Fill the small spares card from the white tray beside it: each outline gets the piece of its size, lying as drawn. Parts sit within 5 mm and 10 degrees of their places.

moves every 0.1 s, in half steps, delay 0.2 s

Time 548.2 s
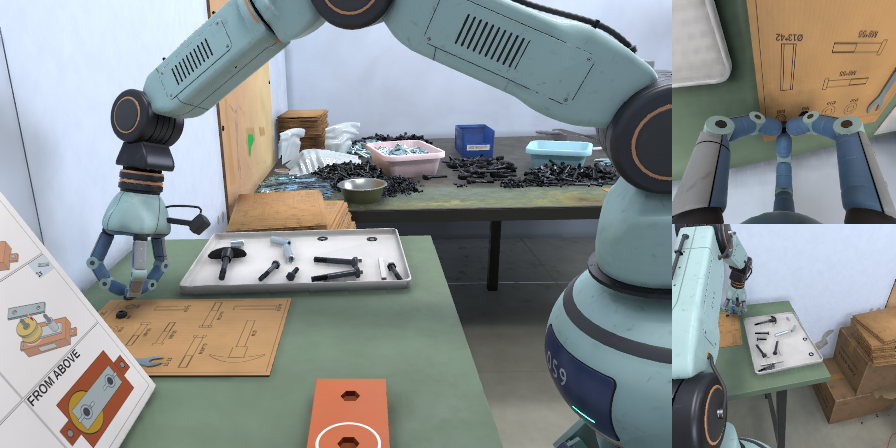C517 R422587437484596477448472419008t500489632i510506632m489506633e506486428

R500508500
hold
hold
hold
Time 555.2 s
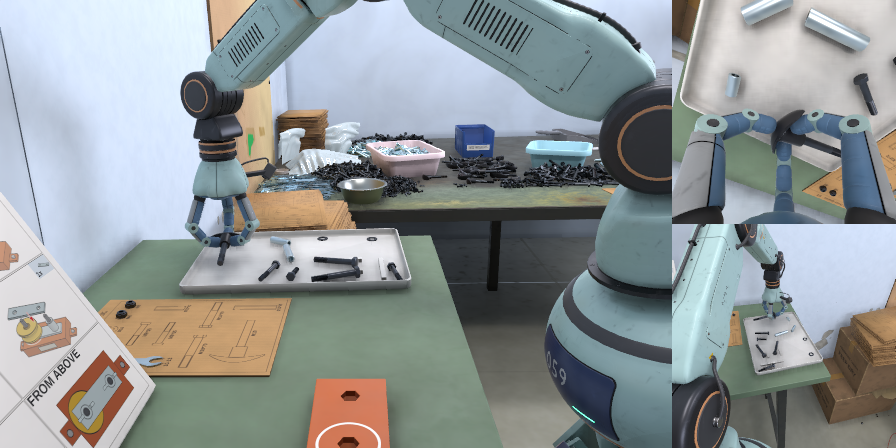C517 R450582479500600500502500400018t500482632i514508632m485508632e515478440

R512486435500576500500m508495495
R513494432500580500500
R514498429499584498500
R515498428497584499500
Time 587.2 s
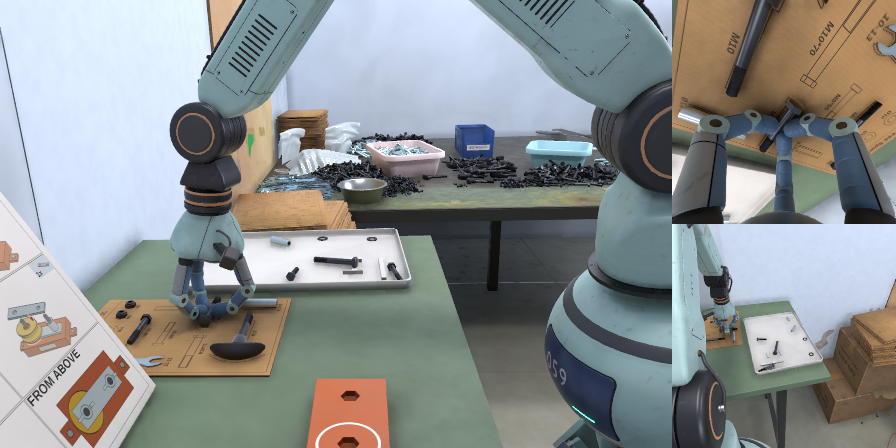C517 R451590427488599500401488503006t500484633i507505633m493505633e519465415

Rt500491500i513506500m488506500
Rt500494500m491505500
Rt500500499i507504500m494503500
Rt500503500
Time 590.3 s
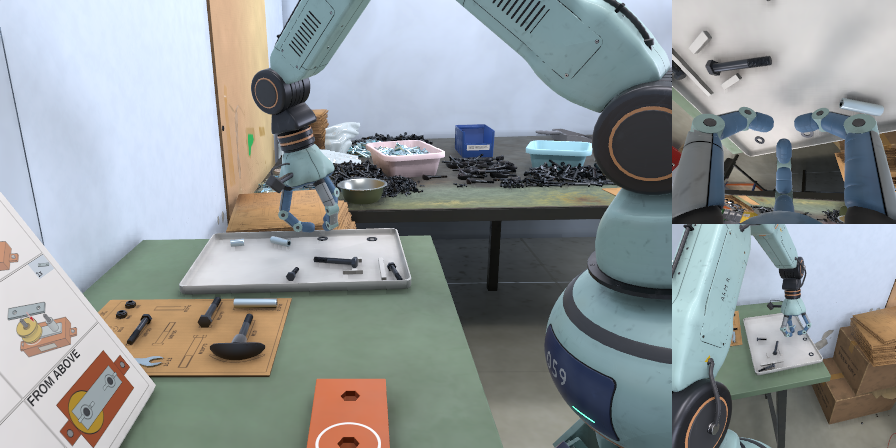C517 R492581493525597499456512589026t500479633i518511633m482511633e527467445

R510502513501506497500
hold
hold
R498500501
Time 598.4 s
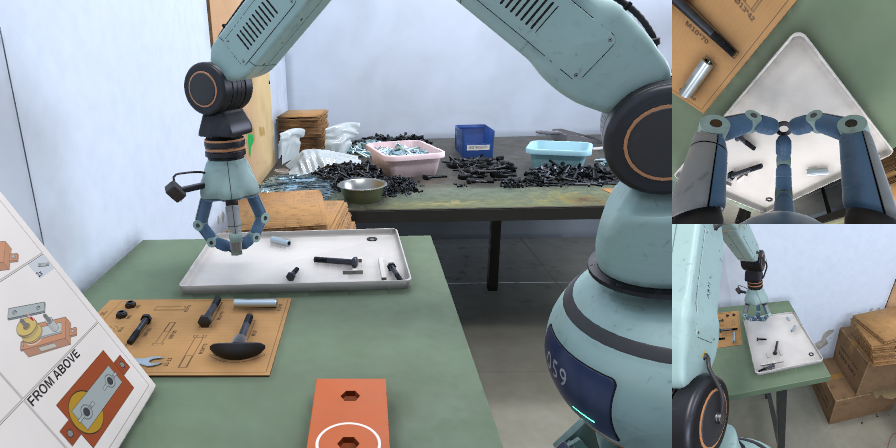C517 R454580458501600500475500597014t500485632i513507632m487507632e520466429

R423508413498482501500
R424508415499482503500
R424510415499484503500
R430512421498486501500
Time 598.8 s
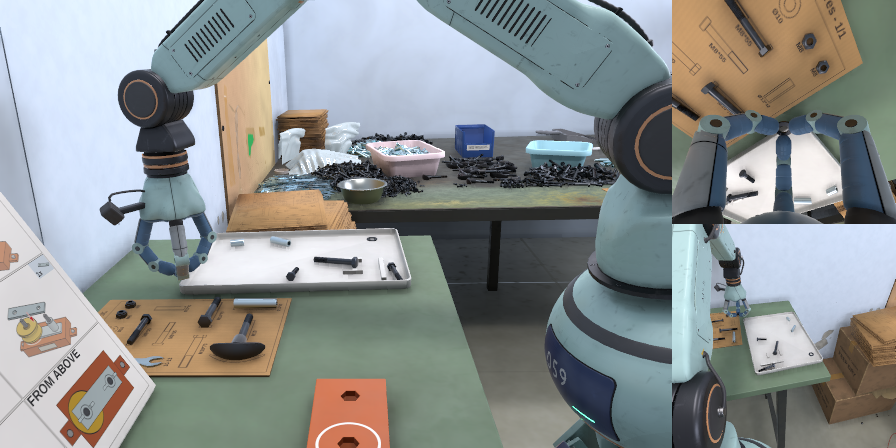C517 R438581439501600500463500593014t500485632i513507632m487507632e512474422

R437514428500486500500
R455514448500490500500
R474516469498494501500
R488520488
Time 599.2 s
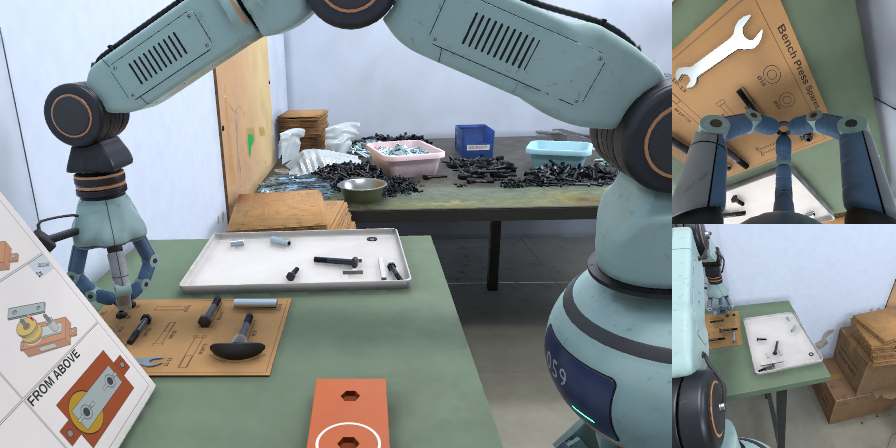C517 R423584422501600500453500588014t500485632i513507632m487507632e504486414

R496524498
R500522500
R500518500501500502500
R500512500
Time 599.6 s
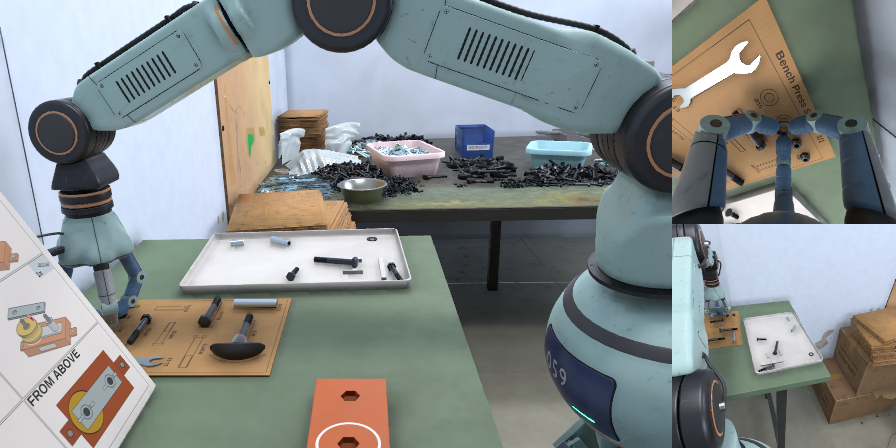C517 R421588419501600500452501588014t500485632i513507632m487507632e501492413

R500506500
hold
hold
hold
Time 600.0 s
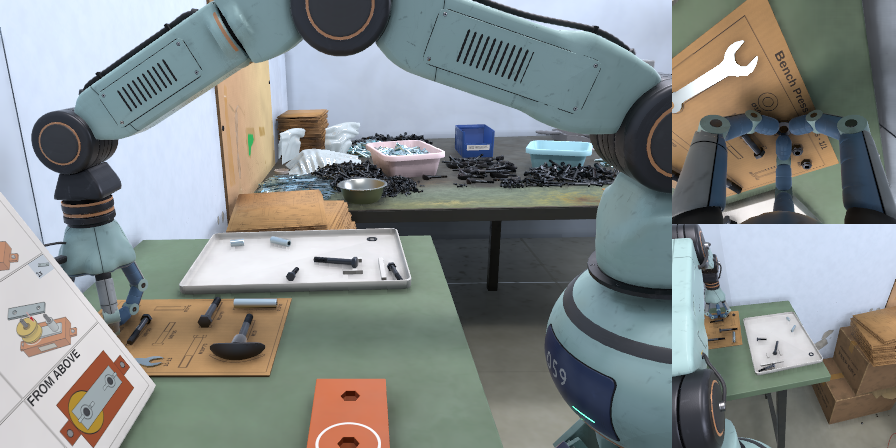C517 R421591419500600500452500588014t500485632i513507632m487507632e501493413

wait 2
Rt500501500i498499499m502499499
Rt500501500i499500500m501500500
Rt500498500i502501500m498501500
Rt500495500i504502500m496502500
Ri505503500m496502500
Rt500496500m497502500
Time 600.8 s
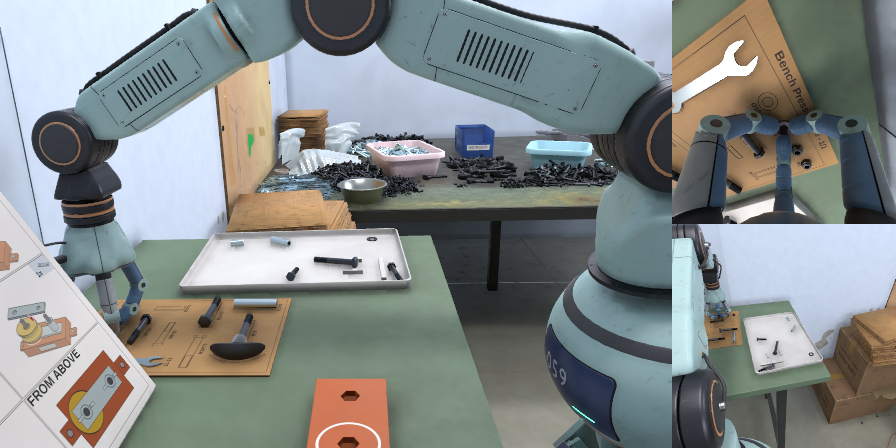C517 R421591419500600500452500588016t500484632i514508632m486508632e501493413

hold
Rt500499500
hold
Rm499501501
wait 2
R500494500
R500486500
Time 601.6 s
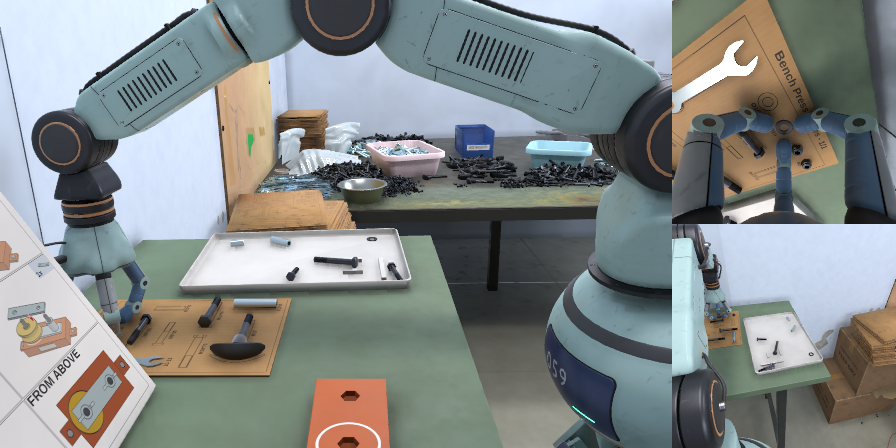C517 R421591419500600500452500588026t500479632i518510632m482510633e501493413

R500478500
R503472501
R511468507500508500500
R524468516500518500500
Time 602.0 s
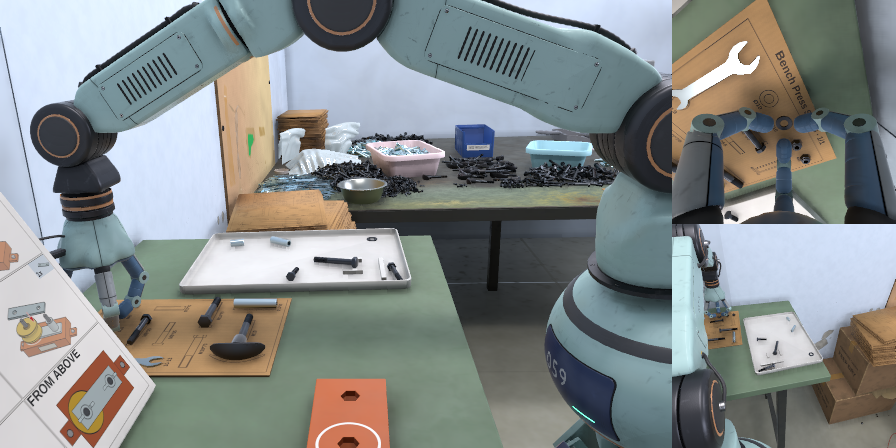C517 R421588419500600500452500588026t500479632i518510632m482510633e501491413

R547474532500536500500
R570480547499552498500
R585488557499564498500
R591496563499570498500
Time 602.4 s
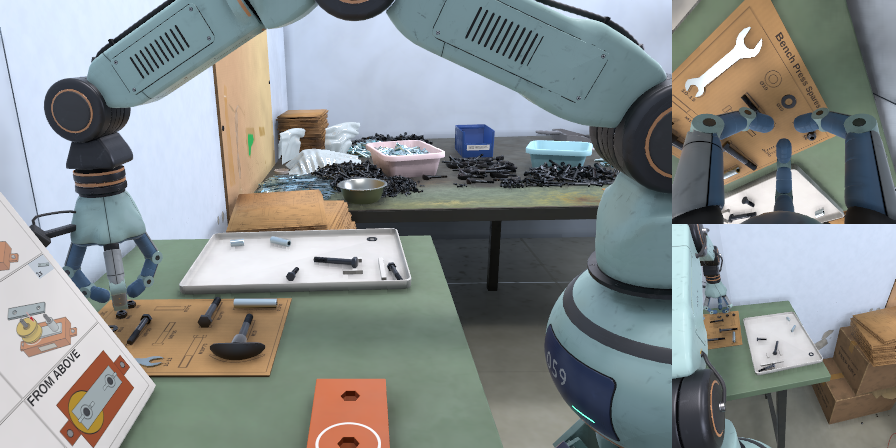C517 R426581423500600500465500594026t500479632i518510632m482510633e506482414

R593498563501570497500
R592500562502570499500
R592502562502570499500
R592504562501570497500
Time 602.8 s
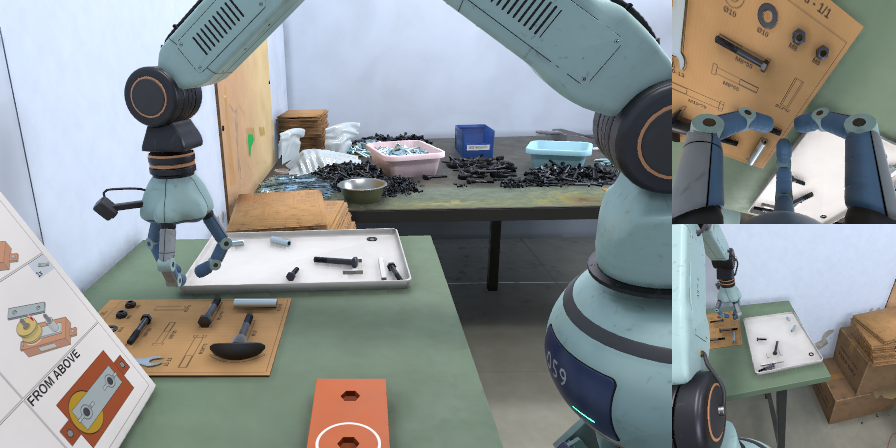C517 R446580436500600499516501599026t500479632i518510632m482510633e516468419

R591506563501570497500
R591508563499570498500
R593510563499570498500
R590510561502568499500
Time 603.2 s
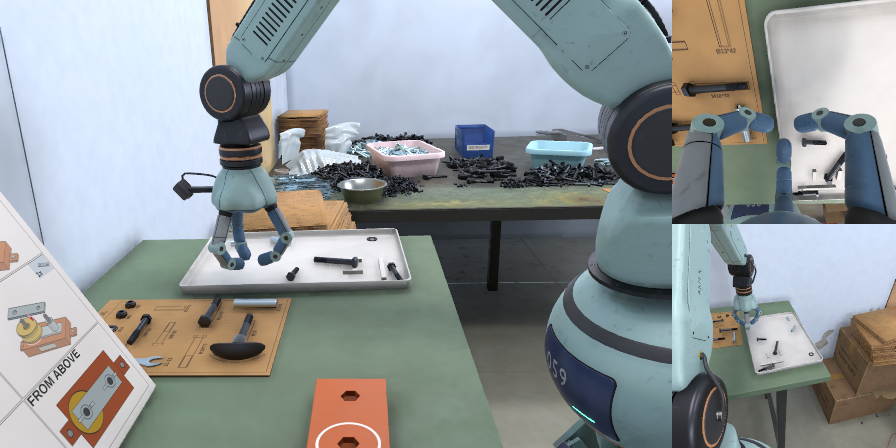C517 R466581450500600500564500577026t500479632i518510632m482510633e526459424

R586508558502566499500
R577506552501560497500
R556506536501542497500
R532504523502524499500
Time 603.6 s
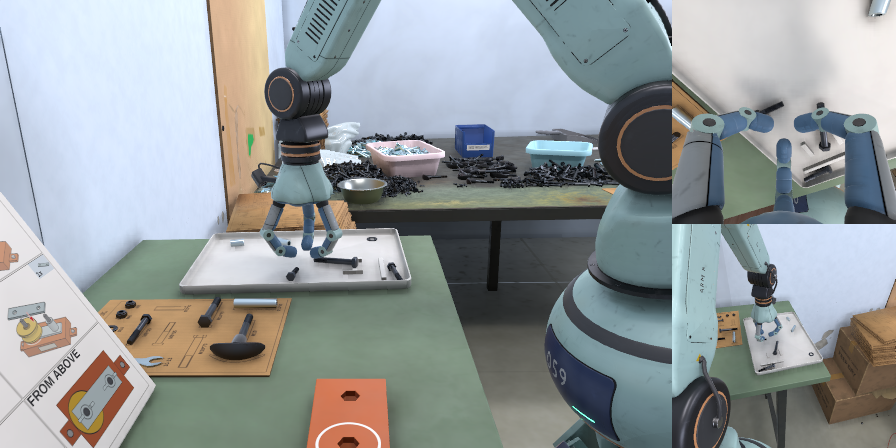C517 R486582464499600500594501534026t500479632i518510632m482510633e534454429

R515502510502510499500
hold
hold
hold
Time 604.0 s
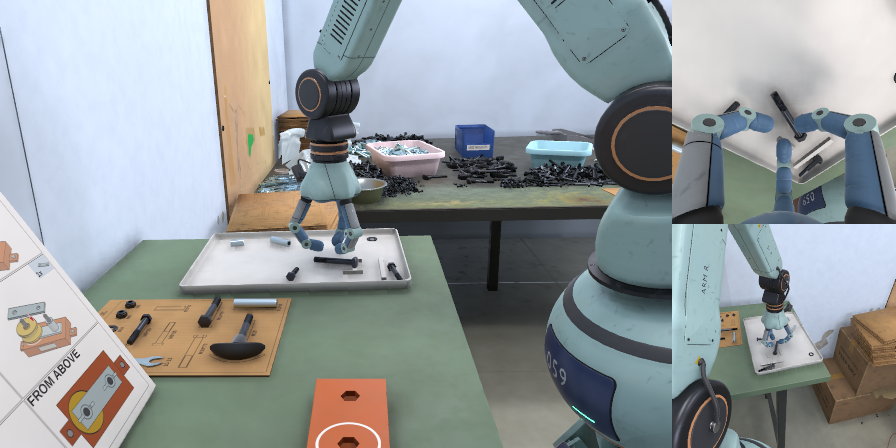C517 R495583469499600500599501512026t500479632i518510632m482510633e536453432

hold
R497512499
R497522499
R497526499
